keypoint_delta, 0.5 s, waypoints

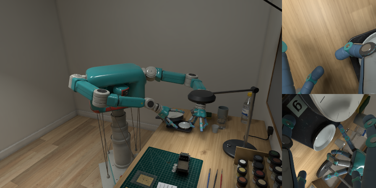R 194 582 1067, 80 59 11, 60 -74 -31, 126, tips 0 -72 123, 72 0 123, 0 72 123, -72 0 123. L 321 625 1005, -19 94 -29, -98 -18 8, 29, tips 0 22 111, 94 0 110, 0 -21 111, -97 0 107. Camera 666, -2 35 94, 100 5 0

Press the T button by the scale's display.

R496481502500499500500499500t500499500m500500500 L501493501504499498495498499t500500500i503500497m500500500r502500502
